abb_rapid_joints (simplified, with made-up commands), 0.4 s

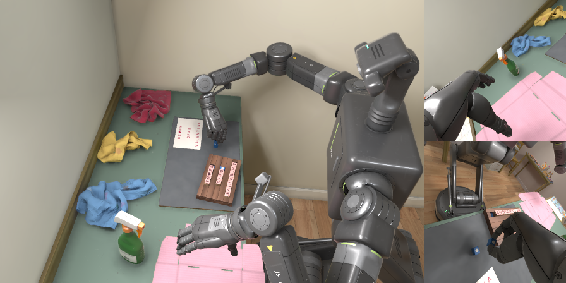R joints 88 42 -97 77 124 -86 -104, 460 -208 73, 0 0 -100, -70 71 0, 4, tips 15 33 124, 16 61 125, 7 44 64, -9 41 57, -21 41 51. L joints 35 68 6 132 73 -103 37, 377 349 276, 0 0 -100, -100 0 0, 96, tips 15 12 123, 21 -106 124, 4 -106 125, -13 -107 122, -28 -104 102. Torso joints 239. Base. Camera 337 762 1014, 10 -71 -70, -97 -22 8
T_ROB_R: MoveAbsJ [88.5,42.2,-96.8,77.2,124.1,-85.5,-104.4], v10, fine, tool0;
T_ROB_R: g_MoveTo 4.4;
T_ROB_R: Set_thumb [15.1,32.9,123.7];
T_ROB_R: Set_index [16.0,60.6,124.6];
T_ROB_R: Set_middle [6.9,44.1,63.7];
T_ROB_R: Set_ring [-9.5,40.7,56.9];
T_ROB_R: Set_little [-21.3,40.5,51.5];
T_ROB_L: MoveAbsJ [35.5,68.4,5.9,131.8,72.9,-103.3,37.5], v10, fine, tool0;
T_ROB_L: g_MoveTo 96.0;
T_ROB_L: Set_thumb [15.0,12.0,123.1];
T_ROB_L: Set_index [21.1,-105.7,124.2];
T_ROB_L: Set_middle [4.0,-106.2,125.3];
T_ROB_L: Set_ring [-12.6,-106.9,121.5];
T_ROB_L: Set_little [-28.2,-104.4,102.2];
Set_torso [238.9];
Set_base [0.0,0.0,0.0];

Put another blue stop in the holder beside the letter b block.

T_ROB_R: MoveAbsJ [89.1,22.6,-98.9,70.1,118.5,-99.5,-126.0], v200, fine, tool0;
T_ROB_R: g_MoveTo 0.0;
T_ROB_R: Set_thumb [16.1,43.8,120.0];
T_ROB_R: Set_index [16.8,50.8,121.6];
T_ROB_R: Set_middle [6.9,45.1,63.0];
T_ROB_R: Set_ring [-10.2,43.3,55.3];
T_ROB_R: Set_little [-21.0,40.6,51.3];
T_ROB_L: MoveAbsJ [34.8,68.2,6.2,131.9,72.7,-103.1,37.4], v10, fine, tool0;
Set_torso [240.6];
Set_base [-0.1,-0.3,0.0];
